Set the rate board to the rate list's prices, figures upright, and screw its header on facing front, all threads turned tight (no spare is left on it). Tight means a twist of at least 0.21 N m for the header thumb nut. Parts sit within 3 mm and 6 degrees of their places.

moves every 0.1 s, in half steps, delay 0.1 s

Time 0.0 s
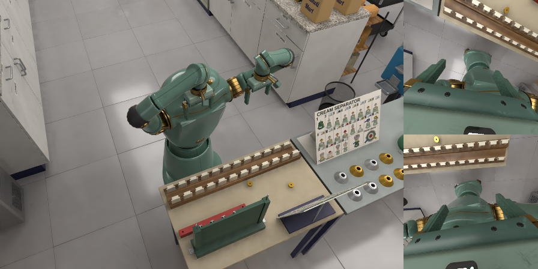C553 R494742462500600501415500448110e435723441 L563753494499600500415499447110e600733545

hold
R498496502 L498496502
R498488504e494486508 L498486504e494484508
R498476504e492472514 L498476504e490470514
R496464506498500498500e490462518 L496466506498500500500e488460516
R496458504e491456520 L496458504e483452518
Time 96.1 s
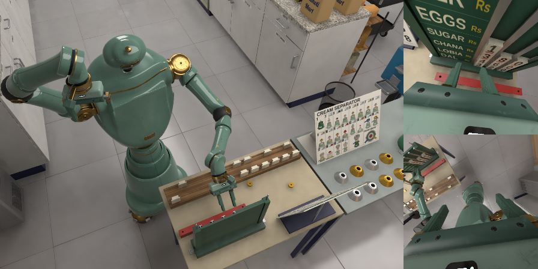C553 R410687407502600496401502487110e348669425 L528809382529571435409500460042e523775489

L585512600
L587512600
L587510602
L587510602
L585510598e531460595
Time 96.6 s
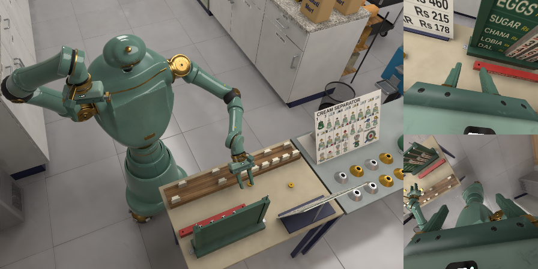C553 R410687407502600496401502487110e348669425 L551812411529571435408500460042e536773518

L587512600
L587512600
L587510600
L587510600
L585512598
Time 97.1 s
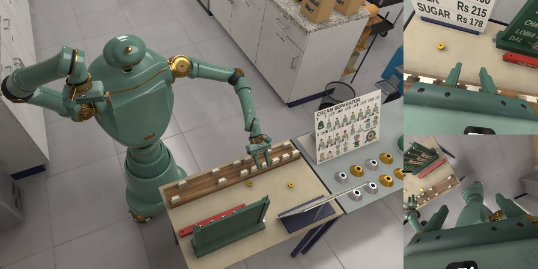C553 R410687407502600496401502487110e348669425 L574815438528571435408500460042e541762542

L576518588
L566524574
L539526545
L514524518
L500516502
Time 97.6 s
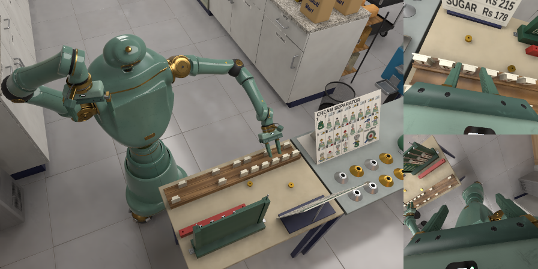C553 R410687407502600496401502487110e348669425 L592821460528571435408500460042e541755552

L498508500
hold
hold
hold
L498516498
L498532498
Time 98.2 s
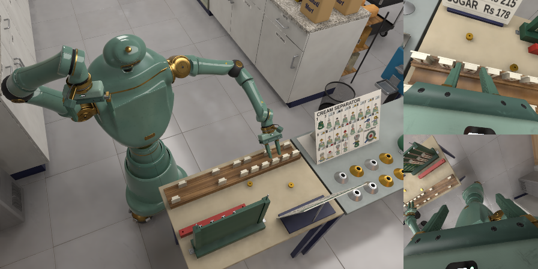C553 R410687407502600496401502487110e349669425 L592823460528571435408501460042e541756552

L500538500
L500534502
L500522500
L500506500
hold
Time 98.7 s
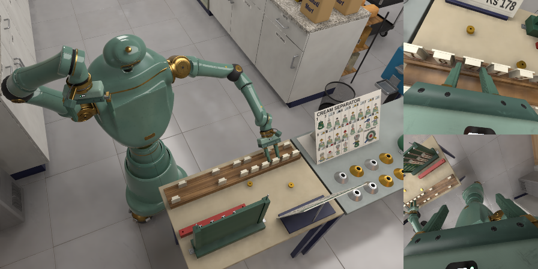C553 R410687407502600496401502487110e349669425 L592832460528571435408500461042e540761549

L500498502500500500477
hold
L500500500
hold
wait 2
L498482500
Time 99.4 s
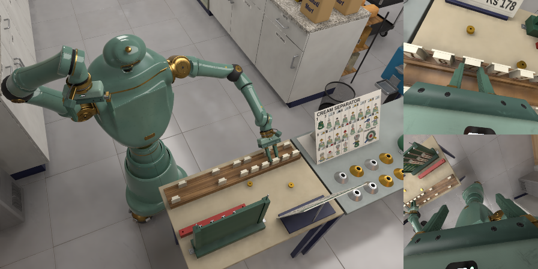C553 R410687407502600496401502487110e349669425 L592832460528571435408500461030e540761549

L496460496
L477438475
L457426451
L440432432
L432440418
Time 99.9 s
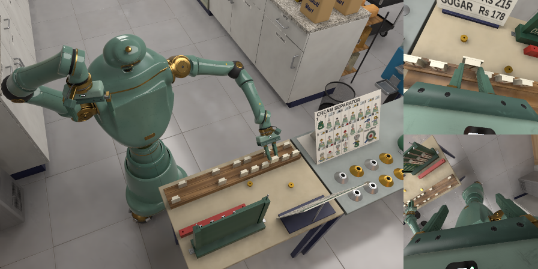C553 R410687407502600496401501487110e349669425 L587820454528571435408501460030e541757550

L428444414
L428444416
L428444416
L428446416
L428446416e498508420
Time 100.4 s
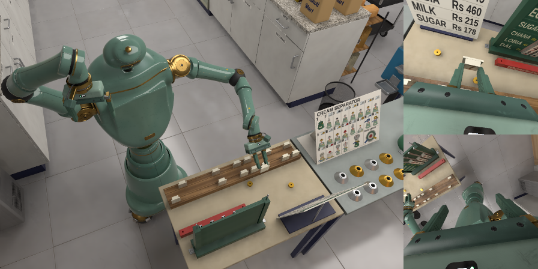C553 R410687407502600496401501487110e349669425 L571806433529571435408500460030e542761537

L426444416
L428446418
L428446416
L428446416
L428444416
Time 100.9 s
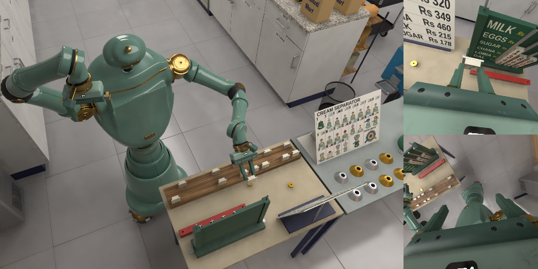C553 R410687407502600496401501487110e348668425 L549790407528571435408500460030e540763513

L428444418
L426446416
L428454418
L432464420
L436478426
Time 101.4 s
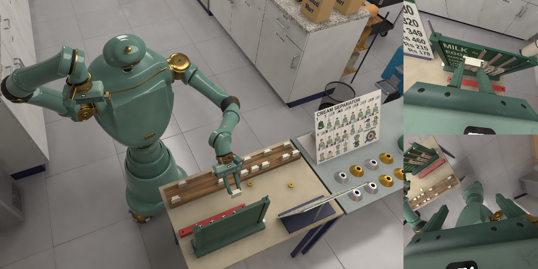C553 R410687407502600496401501487110e348668425 L530776383528571436409500460030e530758486

L438488432
L444496438
L452502445e451480453
L471510465e469488473
L490516488
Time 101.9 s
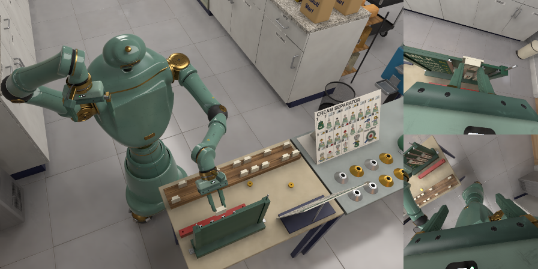C553 R410687407502600496401502487110e348669425 L514773364528571436409500460030e514751468

L500512500
L502506502
hold
hold
hold
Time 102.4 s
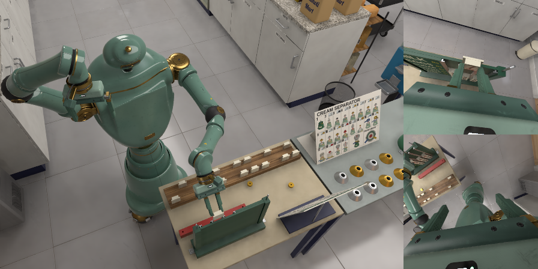C553 R410687407502600496401502487110e348669425 L512776362528571435408500460030e513752467

hold
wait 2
L498508502
L498520502
L500532502
L500544502
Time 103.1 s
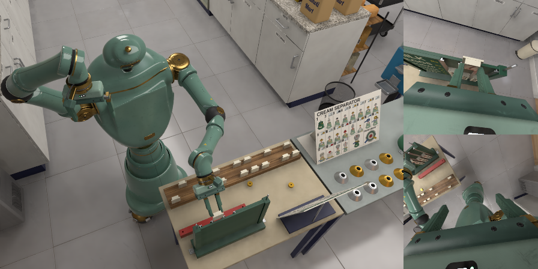C553 R410687407502600496401502487110e348669425 L512777363528571435408499460030e513753467

L500566502
L500582502
L498588502
L498578502
L498556502
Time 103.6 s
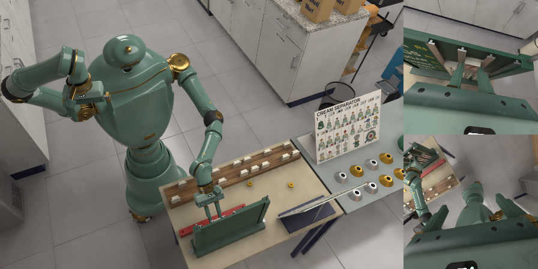C553 R410687407502600496401502487110e348669425 L512797363528571435408500460030e511762469

L498534502e498510504
L498514504e502502502
L500502504500500500512e502500502
Le502500500
hold
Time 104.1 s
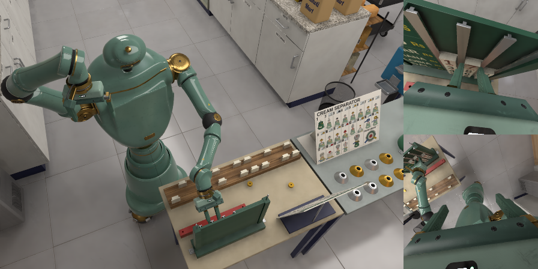C553 R410687407502600496401502487110e348668425 L512806363528571435408500460036e509765470

hold
hold
hold
hold
L494504516
L493510538
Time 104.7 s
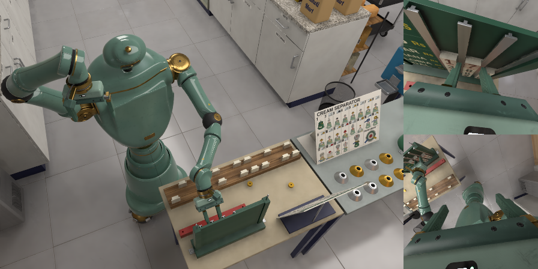C553 R410687407502600496401502487110e348669425 L512806363528571435408500460042e510765470

L508518568
L525520591
L543518603
L557516604e569514598
L561516602e563502600
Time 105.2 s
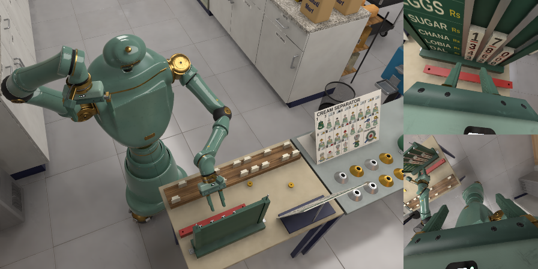C553 R410687407502600496401502487110e348669425 L518810385529570435408500460042e522773487

L559516602e555496603
L561514604
L563514606502500500500
L561516604
L561516602
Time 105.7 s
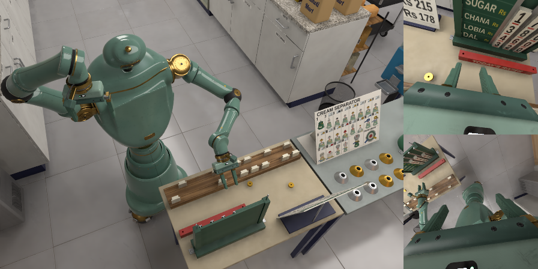C553 R410687407502600496401502487110e348669425 L532813411529570435408500460042e537772516

L561514600
L559514598
L548524585
L536532561
L521528533
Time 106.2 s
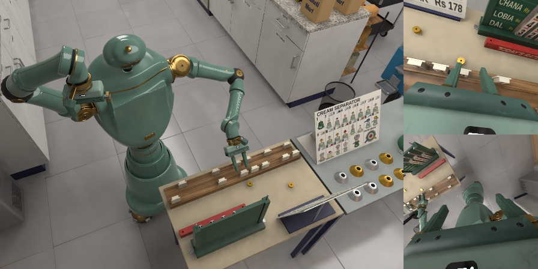C553 R410687407502600496401502487110e348669425 L548819439529570435408501460042e541762543

L506518510
L500510502
L498504500
hold
L500500500
hold
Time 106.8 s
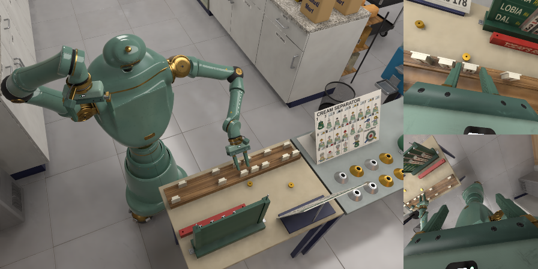C553 R410687407502600496401502487110e348669425 L550823442529570435408501460042e541762546

hold
L500516500
L500532500e498510492
L500540500
L500536500
L498522502
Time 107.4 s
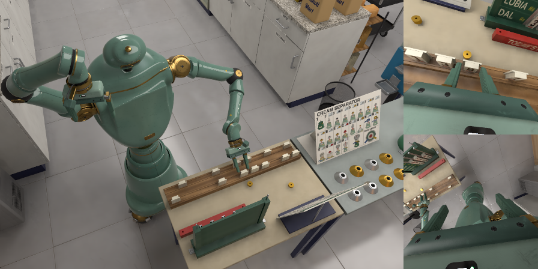C553 R410687407502600496401502487110e348669425 L550828441529570435408501460042e540764545

hold
L498500500
L500500500500500500477
hold
hold
